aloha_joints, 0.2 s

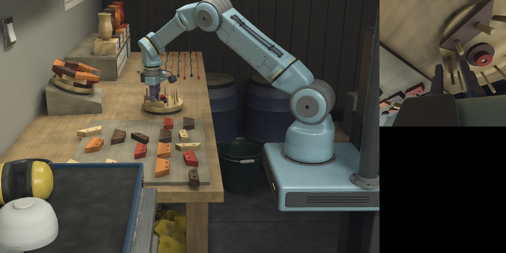R joints 27 49 -16 76 -4 68 -41, 560 -360 65, -1 0 -100, -39 -92 0, 31. Torso joints 498. Camera 429 1436 603, 0 -94 -34, -100 0 0
[0.466, 0.852, -0.288, 1.320, -0.073, 1.189, -0.724, 0.43, 0.498]

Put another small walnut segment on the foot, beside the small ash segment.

[0.458, 0.811, -0.297, 1.294, -0.112, 1.271, -0.737, 0.47, 0.498]
